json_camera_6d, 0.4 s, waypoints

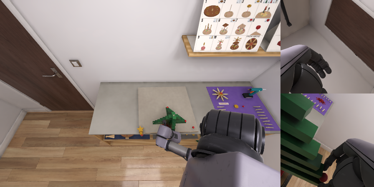R 258 344 880, 0 54 84, 99 10 -6, 13, tips 15 27 124, 22 67 125, 5 44 73, -11 40 65, -27 37 58. L -422 436 375, -64 16 76, 57 76 32, 42, tips 15 -18 124, 23 -76 125, 5 -75 125, -13 -76 122, -34 -76 109. Base. Head -60 58. Camera 1045, 0 -54 -84
{"right": {"position": [0.258, 0.344, 0.880], "rotation": [0.114, -0.839, 0.532, 0.994, 0.096, -0.061], "gripper": 0.013, "thumb": [0.015, 0.027, 0.124], "index": [0.022, 0.067, 0.125], "middle": [0.005, 0.044, 0.073], "ring": [-0.011, 0.040, 0.065], "little": [-0.027, 0.037, 0.058]}, "left": {"position": [-0.422, 0.436, 0.375], "rotation": [0.521, -0.633, 0.572, 0.570, 0.757, 0.319], "gripper": 0.042, "thumb": [0.015, -0.018, 0.124], "index": [0.023, -0.076, 0.125], "middle": [0.005, -0.075, 0.125], "ring": [-0.013, -0.076, 0.122], "little": [-0.034, -0.076, 0.109]}, "base": [0.000, 0.000, 0.000], "head": [-1.051, 1.006]}

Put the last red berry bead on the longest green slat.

{"right": {"position": [0.286, 0.329, 0.843], "rotation": [0.066, -0.843, 0.533, 0.998, 0.051, -0.042], "gripper": 0.015, "thumb": [0.015, 0.025, 0.124], "index": [0.022, 0.068, 0.125], "middle": [0.005, 0.044, 0.074], "ring": [-0.011, 0.040, 0.066], "little": [-0.027, 0.037, 0.059]}, "left": {"position": [-0.422, 0.436, 0.374], "rotation": [0.521, -0.633, 0.572, 0.570, 0.757, 0.319], "gripper": 0.042, "thumb": [0.015, -0.018, 0.124], "index": [0.023, -0.075, 0.125], "middle": [0.005, -0.075, 0.125], "ring": [-0.014, -0.076, 0.122], "little": [-0.034, -0.076, 0.109]}, "base": [0.000, 0.000, 0.000], "head": [-1.051, 1.006]}
